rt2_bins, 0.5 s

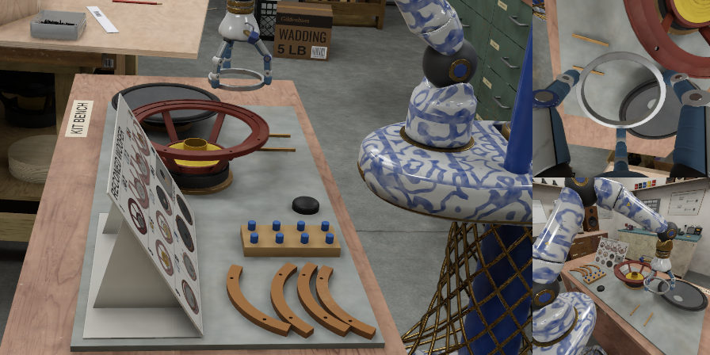R 479 -208 174, 0 0 -100, 96 -27 0, 125, tips 0 -71 147, 61 35 147, -61 35 148. Base. Camera 660 1609 796, -13 -89 -43, -99 11 7

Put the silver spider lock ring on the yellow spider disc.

0 168 209 134 128 127 85 56 128 128 128 128 128 128 128 128 128 128 128 128
